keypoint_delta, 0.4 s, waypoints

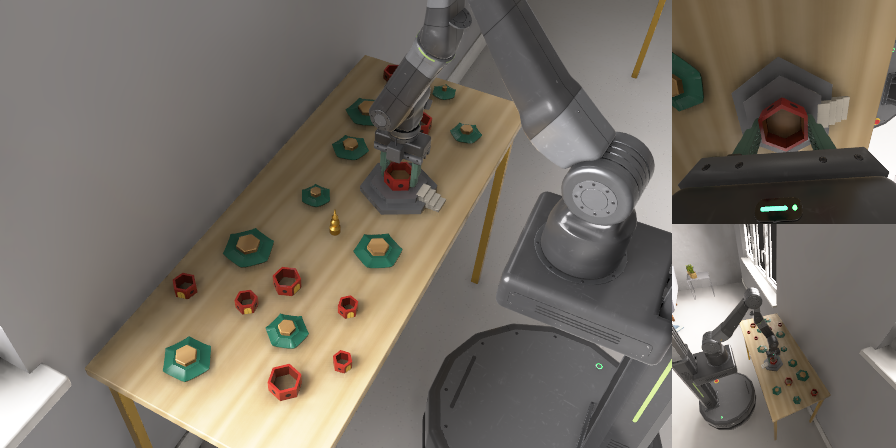R 140 1105 1148, 0 100 0, 87 0 -49, 59. Base. Camera 1852, 0 74 67, 100 0 0

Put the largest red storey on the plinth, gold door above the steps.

R500501500486499507512499492
